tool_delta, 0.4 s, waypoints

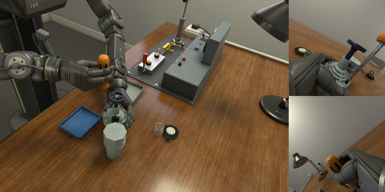R -56 324 457, 81 10 57, 58 -5 -81, 10, tips 13 29 103, 19 52 104, 4 52 105, -8 35 51, -18 33 45. L -32 496 430, -39 31 -87, -91 1 41, 71, tips 11 1 104, 18 -86 105, 3 -79 106, -11 -78 103, -23 -77 90. Camera 566, 8 67 74, 99 -12 0

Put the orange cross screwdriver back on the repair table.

R495502502481500504490t502524489i498486495m500487494r500500498l500500498 L499500501500500499485t500480501i499507502m499515498r500502500l500500500
